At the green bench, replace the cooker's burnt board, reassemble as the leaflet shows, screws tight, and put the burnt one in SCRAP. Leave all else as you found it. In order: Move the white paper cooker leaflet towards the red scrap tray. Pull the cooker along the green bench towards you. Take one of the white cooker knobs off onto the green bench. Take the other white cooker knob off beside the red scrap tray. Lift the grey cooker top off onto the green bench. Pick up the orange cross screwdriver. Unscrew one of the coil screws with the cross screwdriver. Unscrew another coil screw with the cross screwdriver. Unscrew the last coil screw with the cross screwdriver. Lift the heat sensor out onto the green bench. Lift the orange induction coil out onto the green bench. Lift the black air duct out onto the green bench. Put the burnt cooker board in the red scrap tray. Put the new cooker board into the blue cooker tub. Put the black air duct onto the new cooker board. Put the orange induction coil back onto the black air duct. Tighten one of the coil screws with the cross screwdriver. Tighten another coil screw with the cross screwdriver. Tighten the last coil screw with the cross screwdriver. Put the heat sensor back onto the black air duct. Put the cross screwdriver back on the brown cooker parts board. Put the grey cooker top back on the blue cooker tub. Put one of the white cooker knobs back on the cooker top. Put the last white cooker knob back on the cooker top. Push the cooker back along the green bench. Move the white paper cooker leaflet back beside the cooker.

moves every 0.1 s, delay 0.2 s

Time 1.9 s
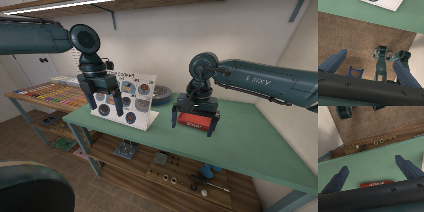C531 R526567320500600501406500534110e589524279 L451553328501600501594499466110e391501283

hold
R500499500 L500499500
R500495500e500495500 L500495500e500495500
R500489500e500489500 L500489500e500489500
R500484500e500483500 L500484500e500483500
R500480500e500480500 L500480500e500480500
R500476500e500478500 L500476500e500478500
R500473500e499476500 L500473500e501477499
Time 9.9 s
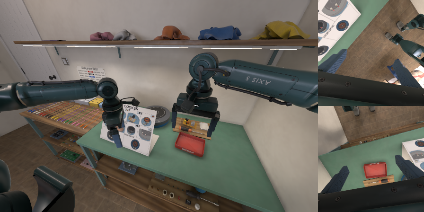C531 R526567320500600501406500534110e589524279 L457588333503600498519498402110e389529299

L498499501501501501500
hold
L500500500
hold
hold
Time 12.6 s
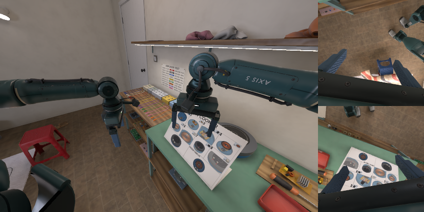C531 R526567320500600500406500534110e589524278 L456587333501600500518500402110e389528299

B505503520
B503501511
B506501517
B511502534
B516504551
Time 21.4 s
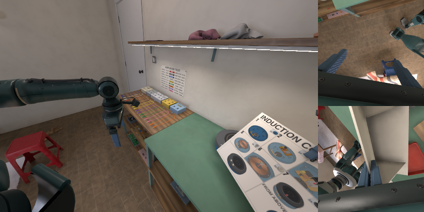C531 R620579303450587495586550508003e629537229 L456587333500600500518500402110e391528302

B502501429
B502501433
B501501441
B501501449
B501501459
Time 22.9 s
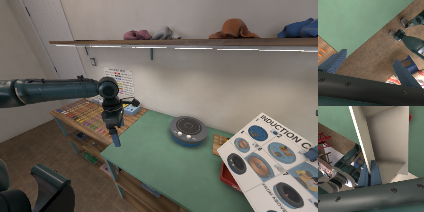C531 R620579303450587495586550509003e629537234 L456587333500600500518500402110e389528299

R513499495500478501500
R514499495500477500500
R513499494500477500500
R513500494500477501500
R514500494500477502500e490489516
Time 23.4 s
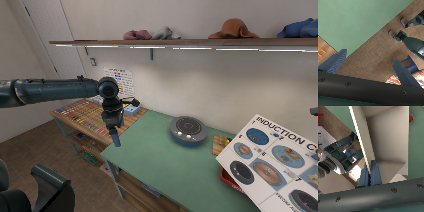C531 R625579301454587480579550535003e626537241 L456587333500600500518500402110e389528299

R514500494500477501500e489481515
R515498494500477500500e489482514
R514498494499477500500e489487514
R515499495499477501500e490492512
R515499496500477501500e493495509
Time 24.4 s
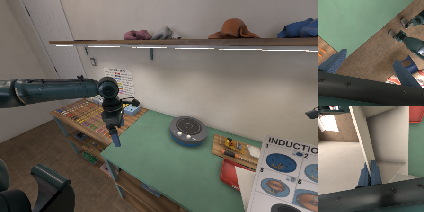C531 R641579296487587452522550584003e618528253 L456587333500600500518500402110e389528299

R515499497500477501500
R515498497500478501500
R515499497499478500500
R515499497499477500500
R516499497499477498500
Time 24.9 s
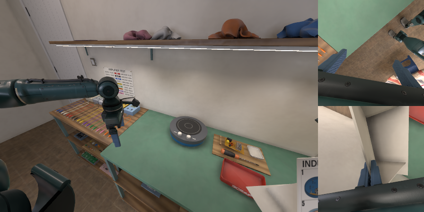C531 R649579294507587451485549586003e620526250 L456587333500600500518500402110e389528299

R517499497499477498500
R517500497499478498500
R515500498499478498500
R513501499499478498500
R511501499499477500500
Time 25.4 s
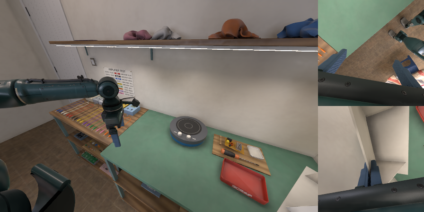C531 R657580293527587459451549572003e623524243 L456587333500600500518500402110e389528299

R510502500499477501500
R509503500500478501500e508505480
R509507500500480500500e508508481
R509521499499487500500e507517488
R509535498
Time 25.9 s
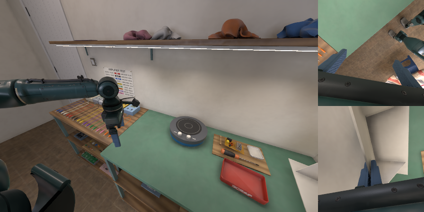C531 R663581293543587474426550545003e627525233 L456587333500600500518500402110e389528299

R506542498
R502537499500501500500
R499526499
R499515499
R499507500
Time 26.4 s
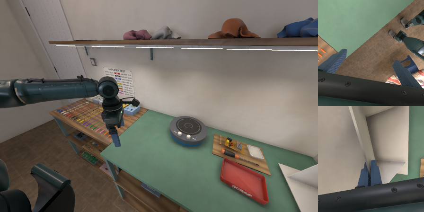C531 R667599292544587477423550540003e628533233 L456587333500600500518500402110e389528299

R500504499498499500537
hold
hold
hold
hold
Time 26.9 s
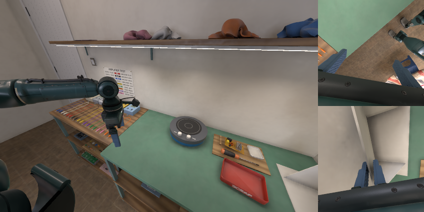C531 R667602292545587478423550539017e629534233 L456587333500600500518500402110e389528299

hold
hold
hold
R487475507
R476453513
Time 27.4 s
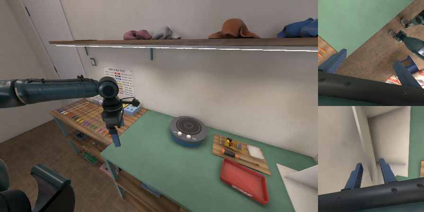C531 R667601292545586477423550539040e629534234 L456587333500600500518500402110e389528299

R479453511
R489471502501503500500
R485486495505517500500
R472493491510533499500e499494499
R462497488512542499500
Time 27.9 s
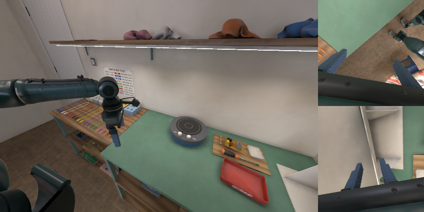C531 R659585295544587477424550543040e628528234 L456587333500600500518500402110e389528299

R459499487513545499500
R460501488513545499500
R460501489513544499500
R459501489513545499500
R459500489513545499500e504501481
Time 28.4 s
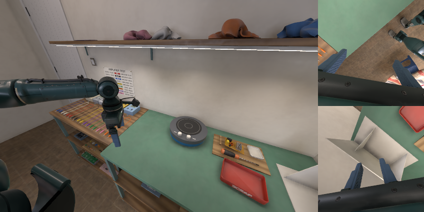C531 R639584289524593471479534591040e628527231 L456587333500600500518500402110e389528299

R460501490513545499500e503499481
R461501491513544499500
R460501492513544499500
R461500492514544499500
R462500492514545499500
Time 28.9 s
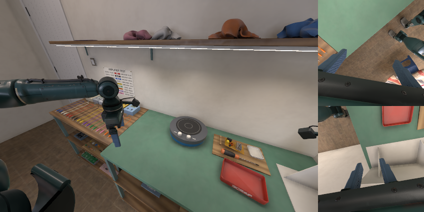C531 R616584283505599484560510579040e631529219 L456587333500600500518500402110e389528299

R465502492513542500500
R477506495508528500500
R489509498503512501500
R497507500
hold
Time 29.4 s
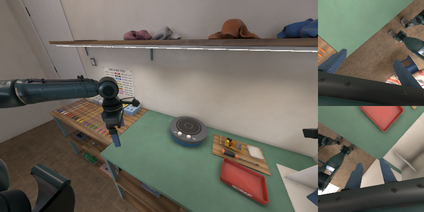C531 R602586280501600500594500535040e632532211 L456587333500600500518500402110e389528299

R501500500500500500500
hold
R500500500
hold
R500502500 L500502500
R500506500e499503500 L500506500e500506500
R500513500e499510500 L500513500e500513500
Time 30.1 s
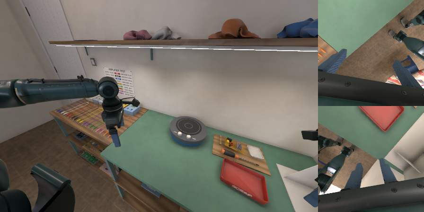C531 R601587280500600500594500534040e632533211 L456587333500600500518500402110e389528299

R500518500e500518500 L500519500e500520500
R500524500e500522500 L500524500e500522500
R500528500e500524500 L500528500e500524500
R500526500e500524500 L500526500e500524500
R500525500e500524500 L500525500e500524500
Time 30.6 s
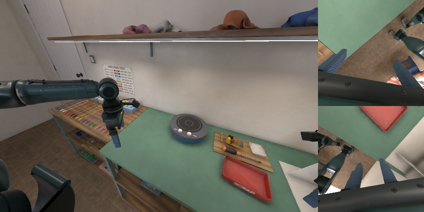C531 R601589280500600500594500534040e632532211 L456589333500600500518500402110e389528299

R500523500e500523500 L500522500e500524500
R500523500e500523500 L500522500e500523500
R500522500e500523500 L500522500e500523500
R500522500e500523500 L500522500e500522500
R500522500e500522500 L500522500e500522500
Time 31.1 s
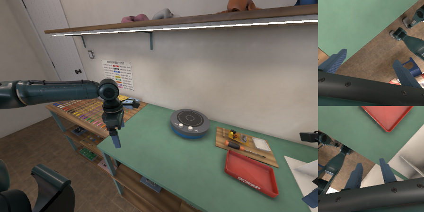C531 R601589280500600500594500534040e632532211 L456589333500600500518500402110e389528299

R500521500e500522500 L500522500e500522500
R500521500e500522500 L500522500e500522500
R500520500e500521500 L500520500e500521500
R500517500e500519500 L500517500e500520500
R500511500e500515500 L500511500e500515499
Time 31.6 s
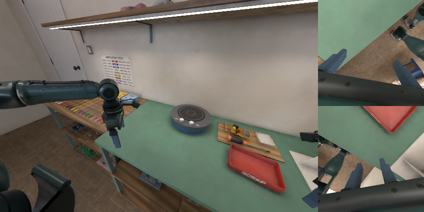C531 R601589280500600500594500534040e632532211 L456589333500600500518500402110e389528299

Le500506499
L500500500
hold
hold
hold
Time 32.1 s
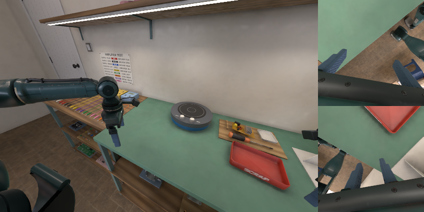C531 R601587280500600500594500534040e631532211 L456587333500600500518500402110e389527299

R501503527504494496476 L517503521506503499460e514499515
R502506553509489491500 L534506541512507499460
R502509567511486489500 L543509551514509499460
R501508566511486489500 L543507551515509498460
R501506566512486489500e487493546 L544506550516509498460
R501506567512486489500e485495543 L544506551516509498460e539496523
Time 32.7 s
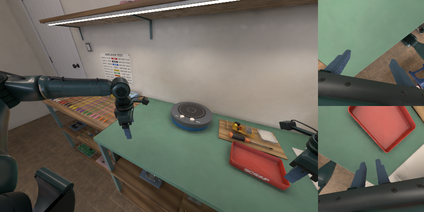C531 R602590301511599512587484547016e628528229 L469590349502599515508515402083e402525311

R501507568512485489500e484500542 L544506552516509498460e540498521
R501506566511485490500e483504539 L543505551516508498460e538501518
R500506566512486490500e481506538 L543505550516508498464e539506517
R500506567512486489500 L544505551516509498500e540510515
R500506567512486489500 L544505550516509498500e541512513
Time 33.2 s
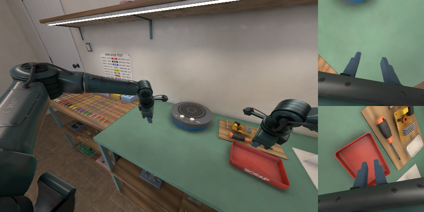C531 R602592335523591535567459562016e619528252 L491593376508591541495541409038e423525322

R500505566512485489500 L544505550516509498500e542515511
R500505567512485489500 L544504550516509498500e544518509
R500506567512486489500 L544505550516509498500e546522506
R500506566512486489500 L544504550516509498500e549527503
R499504562511486489500 L541503546515508498500e550529499
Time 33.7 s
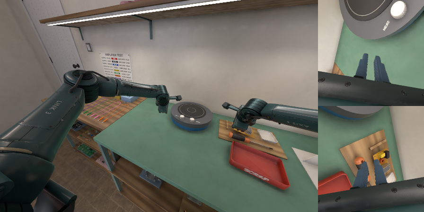C531 R602595367528578557543437565016e609533266 L511595400518578560484562423016e441531327

R500502539507491493500 L526502529511505499500
R500500514 L510500511505502499500
R501497502502500499500
hold
hold
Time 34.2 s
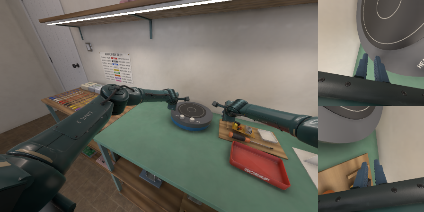C531 R601596390526565572522424561016e595543278 L527596417526565572478576439016e460542328

hold
hold
B500502499
B501506497
B501513494
B502520491
